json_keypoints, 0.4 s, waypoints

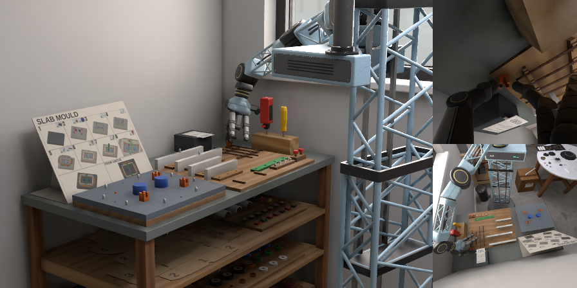R 905 -255 912, 1 33 -94, -89 43 14, 29, tips 0 -27 176, 30 125 157, 0 25 178, -30 123 159. Base. Camera -1215 1608 1543, 75 -63 -23, -64 -76 -1
{"arm": {"points": [903.8, -294.8, 1025.2, 927.1, -265.4, 908.6, 883.5, -244.3, 915.5], "thumb": [0.0, -26.9, 176.2], "index": [30.3, 124.6, 157.2], "middle": [0.0, 25.3, 177.9], "ring": [-30.3, 122.7, 158.8]}, "base": [0.0, 0.0, 0.000]}

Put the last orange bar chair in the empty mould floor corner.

{"arm": {"points": [902.5, -296.5, 1015.8, 925.6, -266.8, 899.3, 882.4, -245.8, 906.2], "thumb": [0.0, -26.8, 176.2], "index": [30.3, 124.0, 157.5], "middle": [0.0, 24.4, 177.8], "ring": [-30.3, 124.7, 157.0]}, "base": [0.2, 0.0, -0.001]}
